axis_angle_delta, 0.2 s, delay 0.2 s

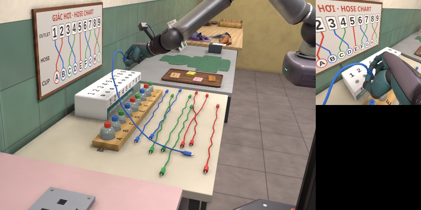R 776 162 248, 63 18 -76, 47 -86 18, 0, tips 19 38 104, 18 60 107, 6 45 62, -10 43 56, -22 42 51. Base. Camera 368 1385 566, 19 -92 -35, -97 -23 6

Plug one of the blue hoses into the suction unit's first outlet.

position: 7.4 -1.2 -9.2; rotation: 0.74 -0.60 -0.31 15.9; thumb: 0.3 1.8 -1.2; index: 0.5 -1.9 -1.3; middle: 0.0 -0.1 0.0; ring: 0.0 0.0 0.0; little: 0.1 -0.1 0.0
base: 0.0 0.0 0.0
